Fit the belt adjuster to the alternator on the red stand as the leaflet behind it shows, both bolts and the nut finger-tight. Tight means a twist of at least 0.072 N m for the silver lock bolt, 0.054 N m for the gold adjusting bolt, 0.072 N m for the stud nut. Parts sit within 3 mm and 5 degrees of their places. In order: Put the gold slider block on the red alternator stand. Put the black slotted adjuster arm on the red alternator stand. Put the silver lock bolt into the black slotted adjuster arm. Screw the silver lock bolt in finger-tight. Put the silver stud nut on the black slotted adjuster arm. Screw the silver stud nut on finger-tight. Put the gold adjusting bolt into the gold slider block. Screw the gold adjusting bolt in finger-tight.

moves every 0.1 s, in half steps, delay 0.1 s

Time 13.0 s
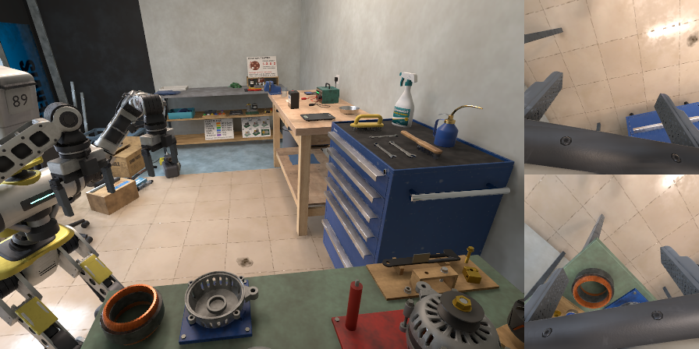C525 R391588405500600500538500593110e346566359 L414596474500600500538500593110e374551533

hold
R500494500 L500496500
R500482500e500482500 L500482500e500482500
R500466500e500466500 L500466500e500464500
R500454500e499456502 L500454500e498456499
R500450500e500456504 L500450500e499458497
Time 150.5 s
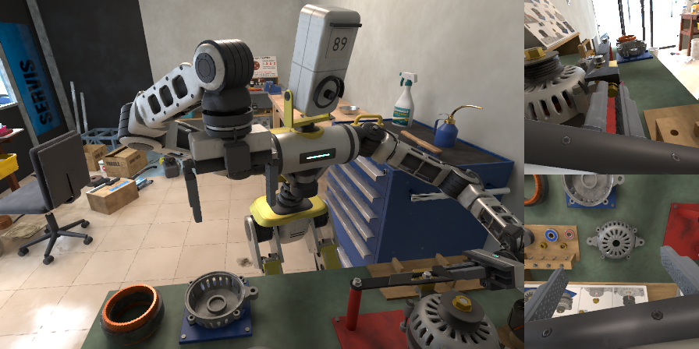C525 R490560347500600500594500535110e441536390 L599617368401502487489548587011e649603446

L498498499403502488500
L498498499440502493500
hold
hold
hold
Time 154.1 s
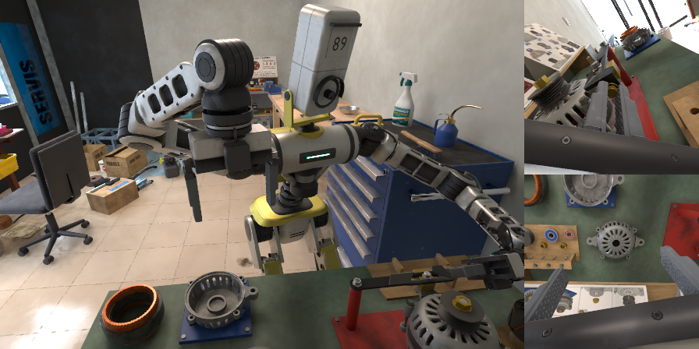C525 R490560347500600500594500535110e441536390 L599617368401502486493578562011e648605447

hold
hold
hold
L500500500543500505514
L500500500587498510509
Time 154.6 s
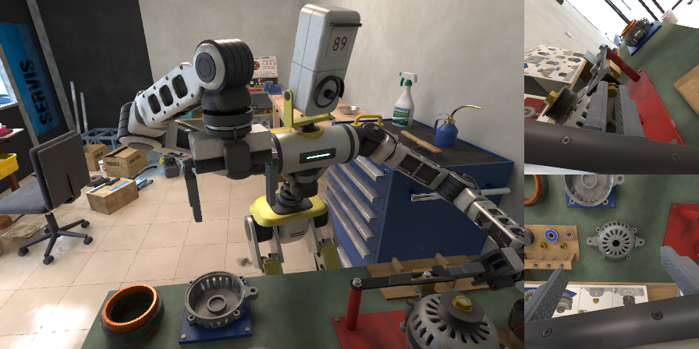C525 R490560347500600500594500535110e441536390 L599617368401502487494581558011e648606447

L498500499603498512500e510478498
L500500500603498512500
L502500501603498512500
L500500500589498511480
L500500500516498502500
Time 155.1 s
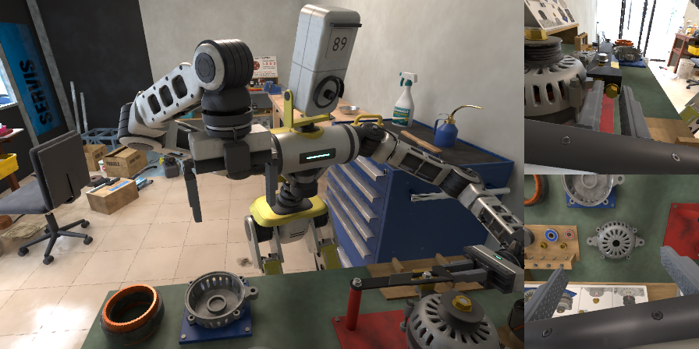C525 R490560347500600500594500535110e441536390 L599617368401502487487500599011e650601446

L500498500438500494500e499506502
L500498500403502488500
L498498499397502488500
L498498499395502487500
L498500499403502488500
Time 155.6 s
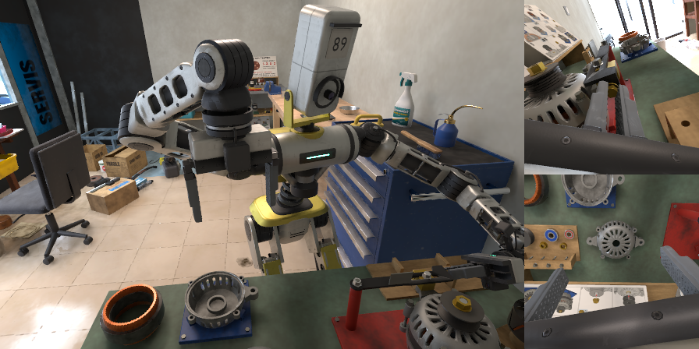C525 R490560347500600500594500535110e441536390 L599617368401502486492572569011e648605447

L500500500440502493500
hold
hold
hold
L500500500543500505514
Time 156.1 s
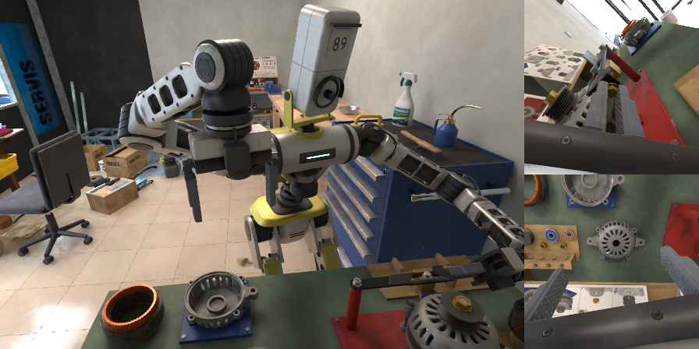C525 R490560347500600500594500535110e441536390 L599617368401502486495588548011e647607447

L500500500587498510509e510478498
L500500500601498512500
L500500500603498512500
L500500500603498512500
L500500500589498511480
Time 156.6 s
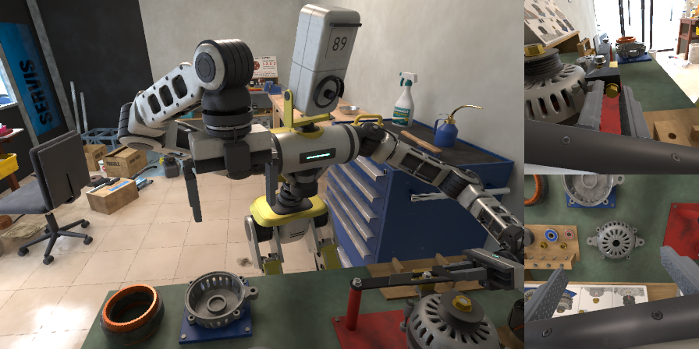C525 R490560347500600500594500535110e441536390 L599617368401502487488525596020e649603446

L500500500516498502500e504492500
L500500500438500494500
L500500500403502488500
L500500500398502486500
L498500499397502488500
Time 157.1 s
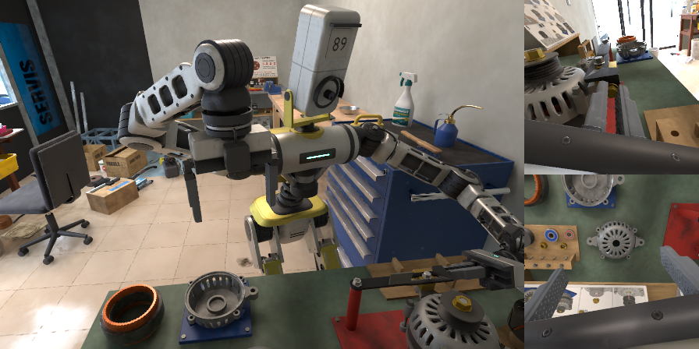C525 R490560347500600500594500535110e441536390 L599616368401502487490557582011e649604447

L498500499403502488500e493514501
L500500500440502493500
hold
L500500500498500499500
hold
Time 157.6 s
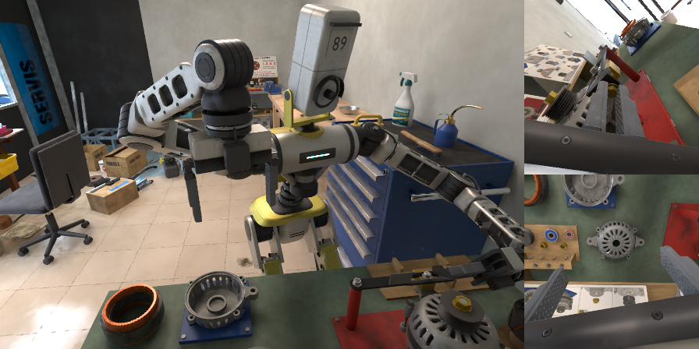C525 R490560347500600500594500535110e441536390 L599616368401502486495588548011e648606447

L500500500500500500500
L500500500506500500514
L500500500543500505509
L500500500582498510500
L500500500599498513500
L500500500603498512500
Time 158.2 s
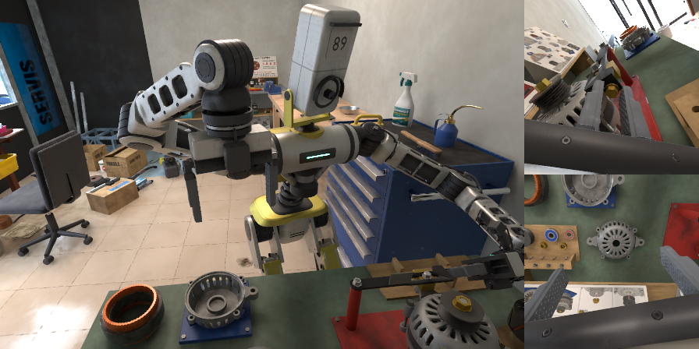C525 R490560347500600500594500535110e441536390 L599616368401502487492568573020e648605447

L500500500603498512500e509476493
L500500500589498511480
L500500500516498502500
L498500499438500492500
L498500499403502488500
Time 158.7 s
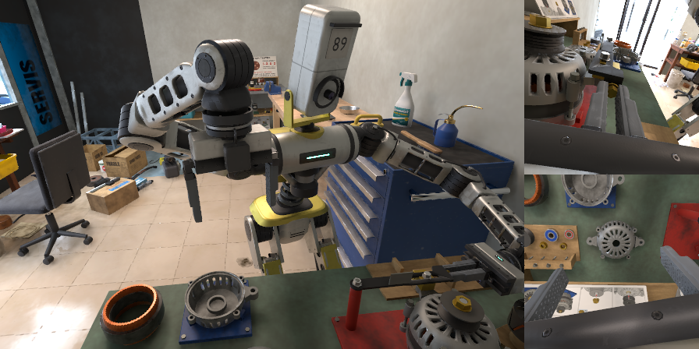C525 R490560347500600500594500535110e441536390 L599616368401502486487512598011e649602446

L498500499397502488500
L498500499397502488500e493516501
L498500499404502486500
L498500499441502491500
L500500500479500498500
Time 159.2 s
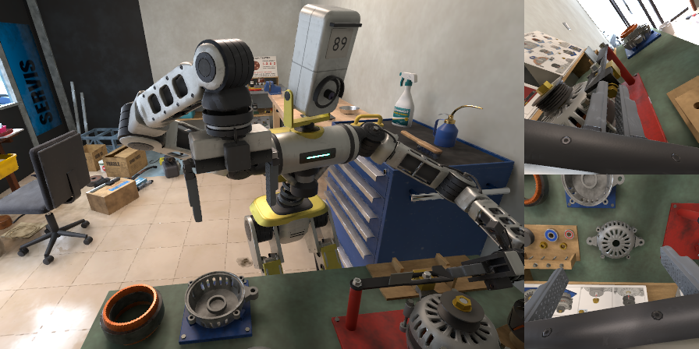C525 R490560347500600500594500535110e441536390 L599616368401502486495586551011e648606447

hold
hold
L498500499543500505514
L498500499589498511509
L500500500603498512500
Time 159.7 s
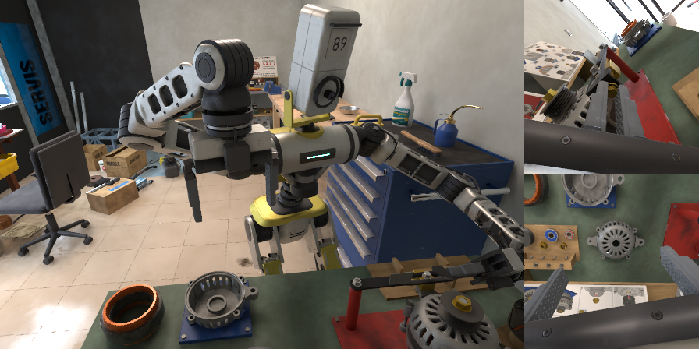C525 R490560347500600500594500535110e441536390 L599617368401502487494581558022e648606447

L502500501602498514500e510476498
L501500498602498514500
L500500500589498511480
L500500500516500502500
L500498500438502492500
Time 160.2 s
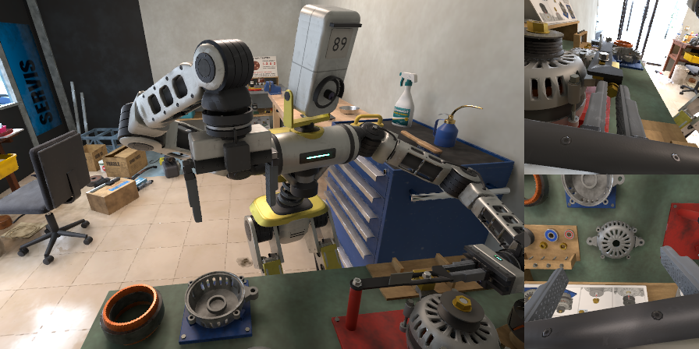C525 R490560347500600500594500535110e441536390 L599617368401502486486500599011e650601446

L500498500403502488500
L500498500395502487500e494516504
L500498500395502487500
L500498500403502488500
L500498500440502493500
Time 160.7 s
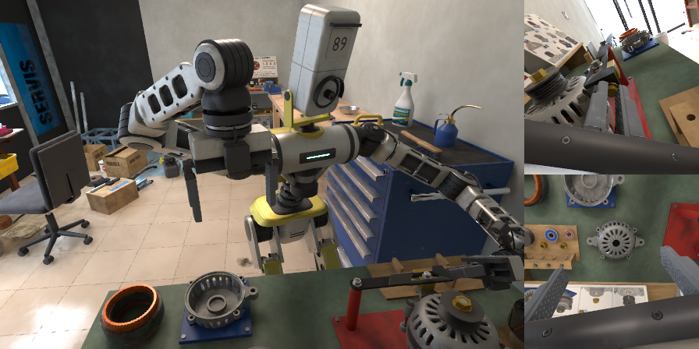C525 R490560347500600500594500535110e441536390 L599617368401502486493578562011e648606447

hold
hold
L499500502500500500500
hold
hold
L500498500543500505515
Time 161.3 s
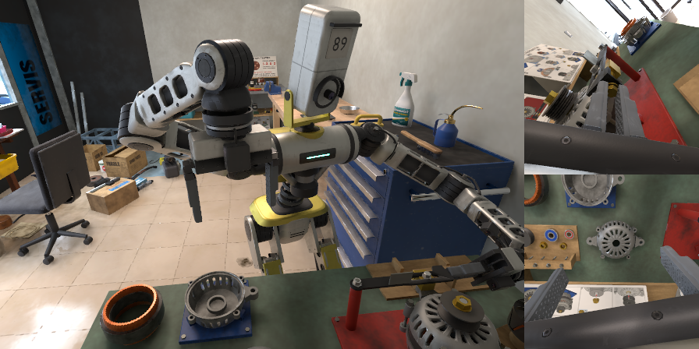C525 R490560347500600500594500535110e441536390 L599617368401502486495588547011e647607447

L500498500588498513509e510478498
L500500500602498514500
L500502500603498512500
L500500500603498512500
L500500500589498511480
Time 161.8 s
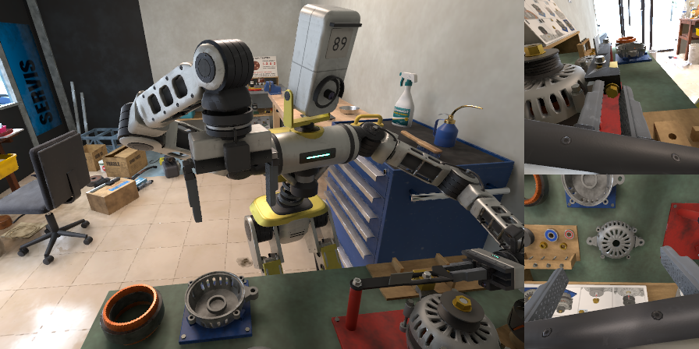C525 R490560347500600500594500535110e441536390 L599616368401502487487515598020e649602446

L500502500516500502500
L500500500438500492500e499508502
L500500500403500488500
L500500500397502488500
L500500500397502488500
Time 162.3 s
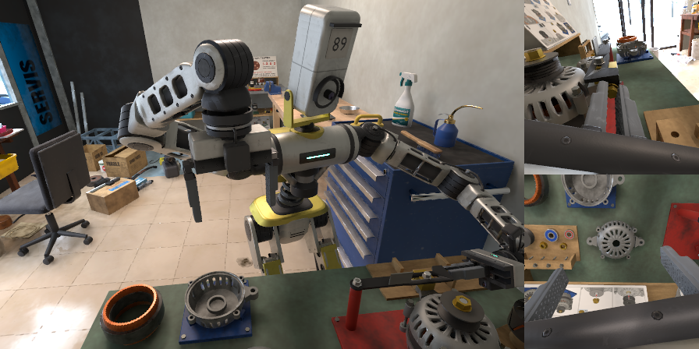C525 R490560347500600500594500535110e441536390 L599616368401502487490557582011e648604447

L498500499403502488500e493514501
L500500500440502493500
L500500500480500496500
hold
hold
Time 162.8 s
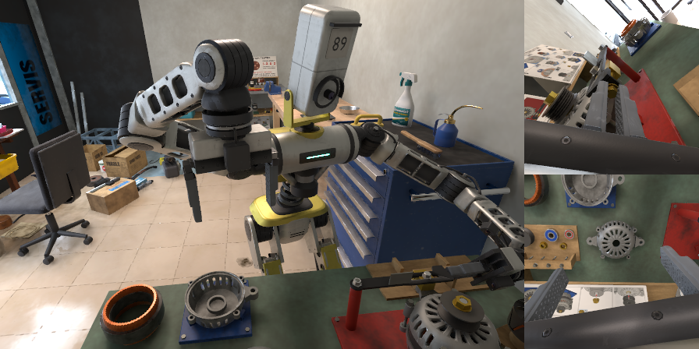C525 R490560347500600500594500535110e441536390 L599616368401502486495588547011e648606447

L501500498543500505515
L501500498587498510509
L500500500603498512500
L499500502602498514500
L500500500603498512500e509476495
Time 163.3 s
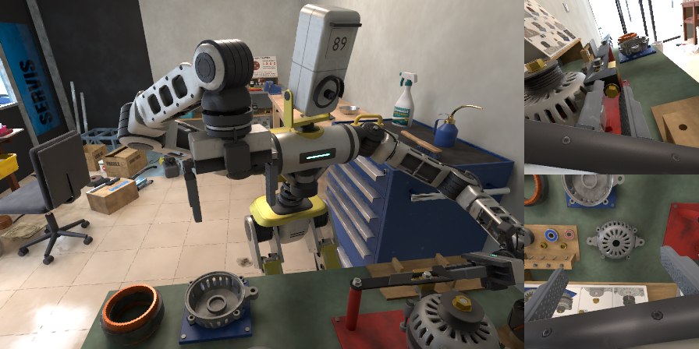C525 R490560347500600500594500535110e441536390 L599616368401502487489543589020e648604446

L500500500589498511480
L501500498516498502500
L500500500438500492500
L500500500403502488500
L500500500395502487500
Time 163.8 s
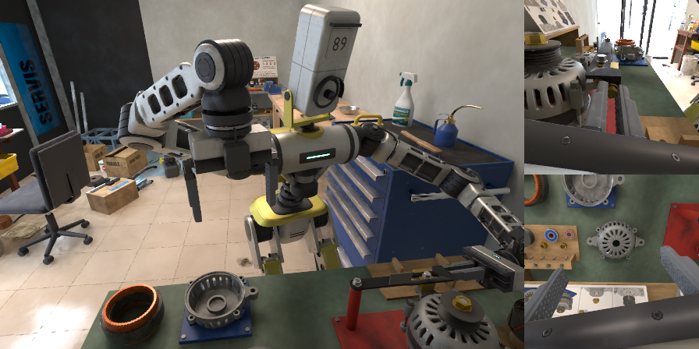C525 R490560347500600500594500535110e441536390 L599616368401502487489539591011e649603446

L498500499395502487500e493516501
L498500499404502486500
L500500500440502493500
hold
L501500498498500499500
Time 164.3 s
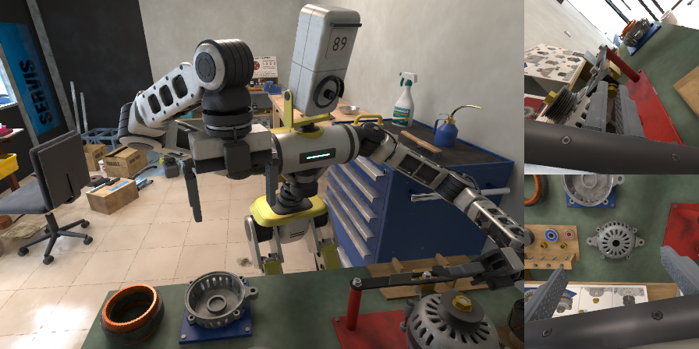C525 R490560347500600500594500535110e441536390 L599616368401502487495588547011e647607447

hold
L501500498508500501515
L501500498543498505509
L501500498582498510500
L500500500600498513500e510478498
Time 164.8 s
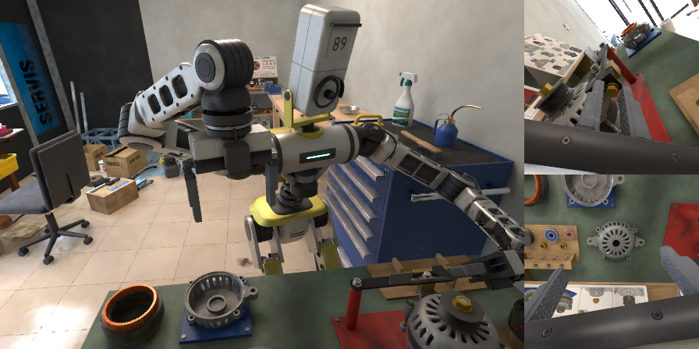C525 R490560347500600500594500535110e441536390 L599616368401502486491568573020e648605446

L499500502603498512500
L500500500603498512500
L500500500589498511480
L500500500516500502500
L498500499438500494500e497508501
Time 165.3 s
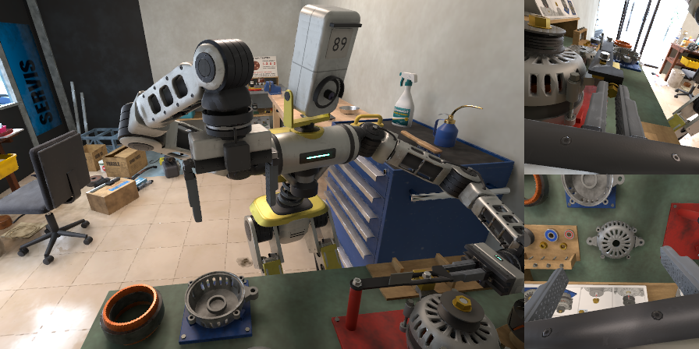C525 R490560347500600500594500535110e441536390 L599617368401502487487504599011e649601446

L498500499403502488500
L498500499397502488500
L498500499397502488500
L498500499403502488500
L498500499440502493500
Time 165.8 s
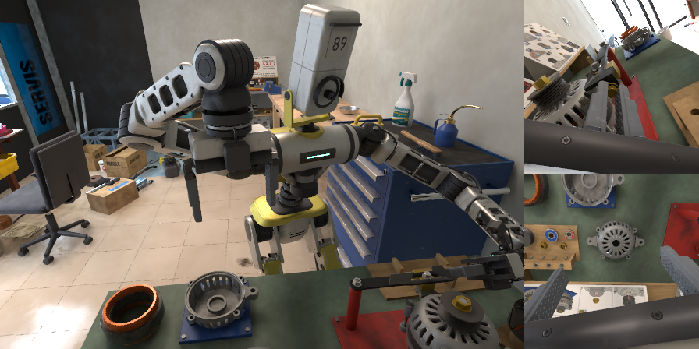C525 R490560347500600500594500535110e441536390 L599617368401502487494583555011e647606447

L498500499480500496500
hold
hold
L498500499543500505514e507484499
L498500499587498510509
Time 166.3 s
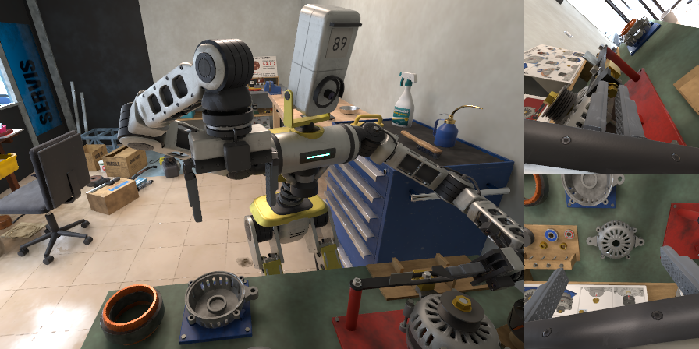C525 R490560347500600500594500535110e441536390 L598617368401502487494581558025e648606446

L500500500603498512500
L502500501604498515500
L502500501603496512500
L500500500589498511480
L500500500516500502500
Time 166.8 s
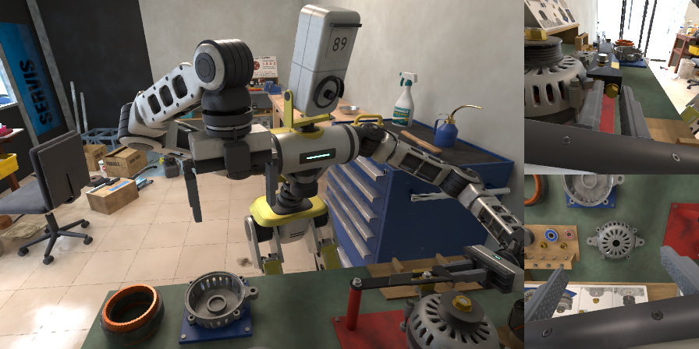C525 R490560347500600500594500535110e441536390 L599616368401502486486500599011e650601446

L498500499438502492500e497506501
L498500499403502488500
L498500499397502488500
L498500499397502488500
L498500499403502488500e493514501
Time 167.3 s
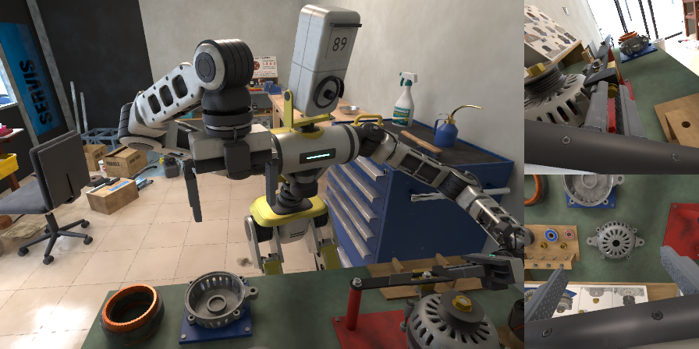C525 R490560347500600500594500535110e441536390 L599616368401502487492572569011e648606447

L500500500440500493500
L500500500480500496500
hold
hold
L498500499543500505515
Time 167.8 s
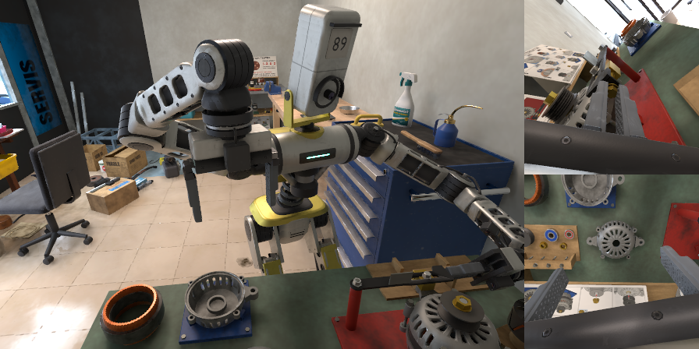C525 R490560347500600500594500535110e441536390 L598616368401502486495588548011e648606447

L500500500587498510509
L500500500601498512500
L500500500603498512500
L501500498603498512500e507478499
L500500500589498511480
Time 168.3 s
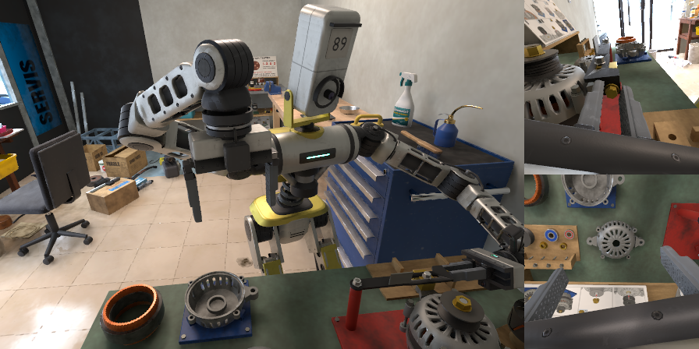C525 R490560347500600500594500535110e441536390 L598616368401502487487516598020e649602446

L500500500516498502500
L500500500438500494500
L498500499403502488500e495514502
L498500499398502486500
L498500499397502488500
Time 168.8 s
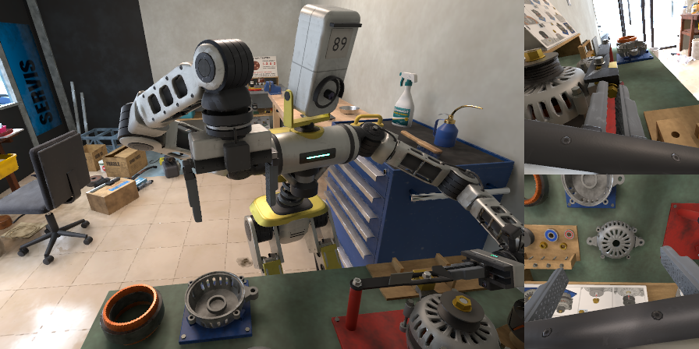C525 R490560347500600500594500535110e441536390 L598616368401502486490557582011e649604447

L498500499403502488500
L500500500440502493500
hold
L500500500498500499500
hold
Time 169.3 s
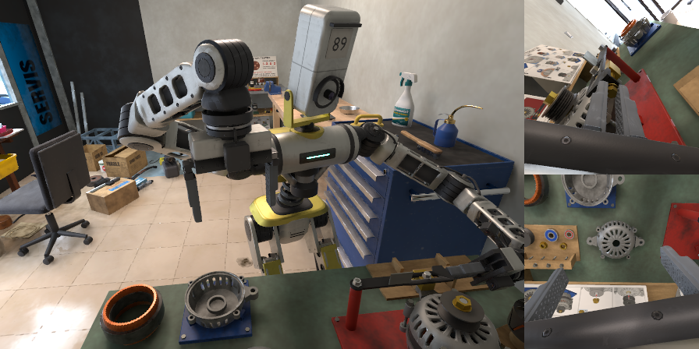C525 R490560347500600500594500535110e441536390 L598616368401502487495588548011e647607447

L498500499506500500514
L498500499543500505509
L500500500582498510500e510478498
L503500499599498513500
L502500501603498512500
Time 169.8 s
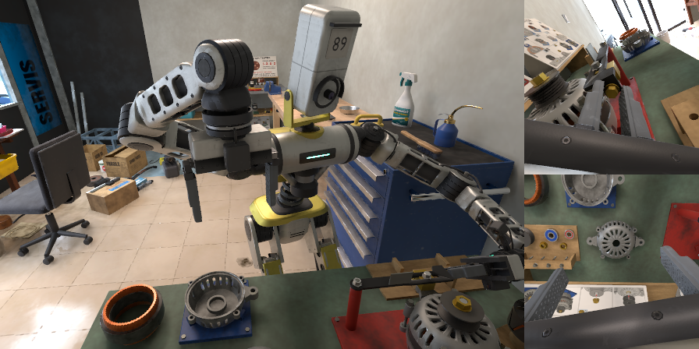C525 R490560347500600500594500535110e441536390 L598616368401502487490553584020e649603446

L500500500603498512500
L500500500589498511480
L500500500516498502500
L500500500438500492500e499508502
L500500500403502488500
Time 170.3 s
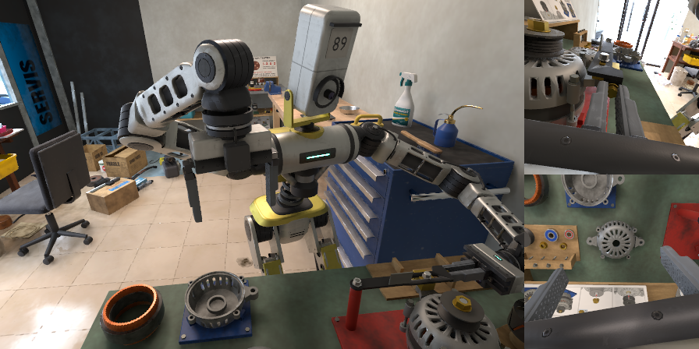C525 R490560347500600500594500535110e441536390 L598616368401502486487512598011e649601446

L498500499397502488500
L498500499397502488500
L498500499404502486500e493514501
L500500500441502491500
L500500500479500498500
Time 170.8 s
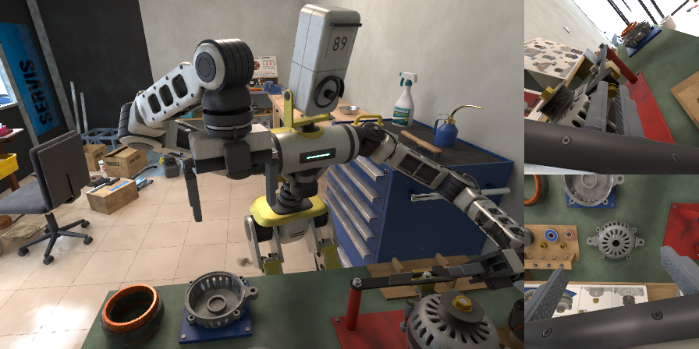C525 R490560347500600500594500535110e441536390 L598616368401502486495586551011e648606447

hold
hold
L500500500543500505514
L500500500589498511509
L500500500603498512500
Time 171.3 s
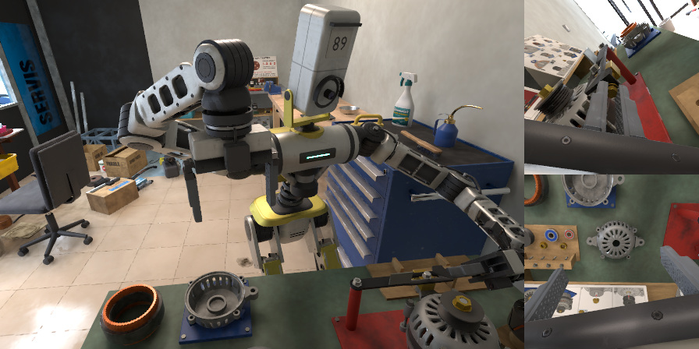C525 R490560347500600500594500535110e441536390 L598616368401502487493575566011e648606447

L498500499602498514500e509478495
L498500499602496514500
L500500500589498511480
L502500501516500502500
L503500499438500492500
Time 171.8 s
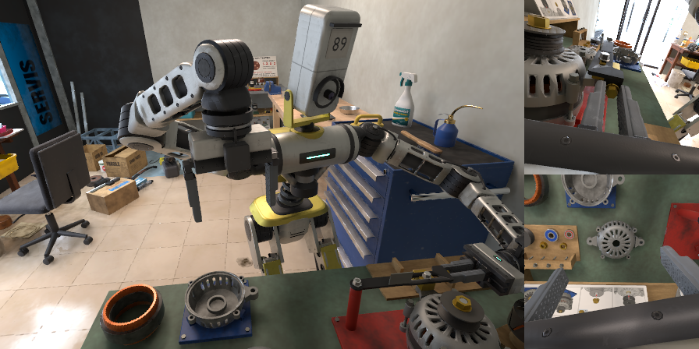C525 R490560347500600500594500535110e441536390 L598617368401502487487499599015e650601446

L502500501403502488500
L502500501397502488500e495514502
L502500501395502487500
L502500501404502486500
L502500501441502491500
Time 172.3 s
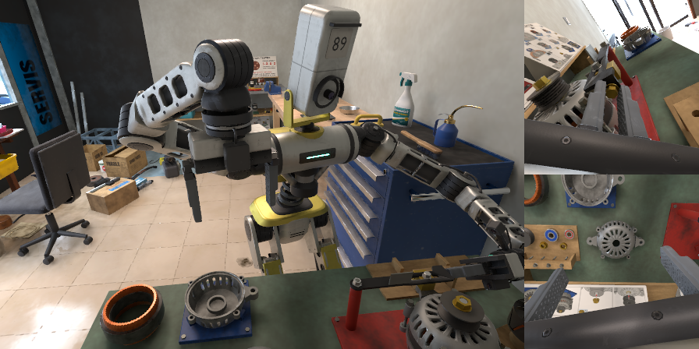C525 R490560347500600500594500535110e441536390 L598617368401502486493578562015e648605447

L502500501479502498500
hold
hold
L500500500548500505508
L500500500597498512500
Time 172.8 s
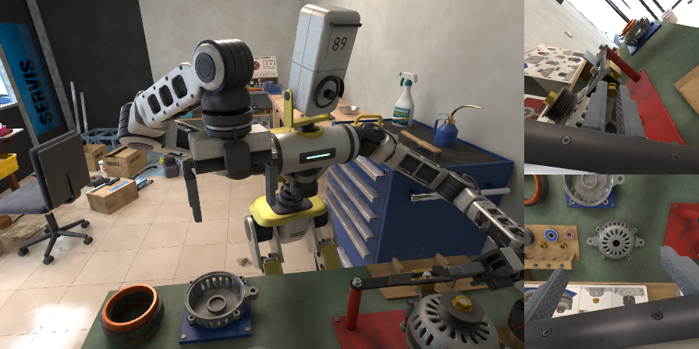C525 R490560347500600500594500535110e441536390 L598617368401502486495586551012e647607447

L498498499612498516500e510476498
L500500500596498514480
L500500500517500501500
L500500500432502491500
L500500500395502487500
